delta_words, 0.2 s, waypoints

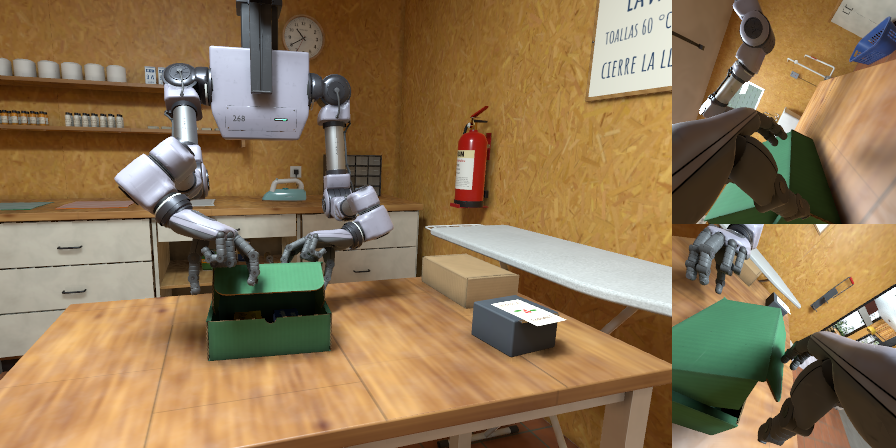R -193 229 690, 19 96 -21, 98 -18 4, 85, tips 15 -3 124, 25 97 125, 5 97 125, -11 40 66, -27 38 59. L -68 281 907, -37 77 -52, 89 46 5, 85, tips 15 3 124, 25 -96 125, 5 -97 125, -11 -40 66, -27 -37 59. Base. Camera 380, 0 17 98, 100 -2 0

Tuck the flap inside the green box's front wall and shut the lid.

R down 5 away 2 tipaway 1 close 1t500500500i500500501m500500500r500500500l500500499 L left 19 down 41 near 3 tipaway 0 open 1t500500500i500501500m500500500r500499499l500500499 B500500500
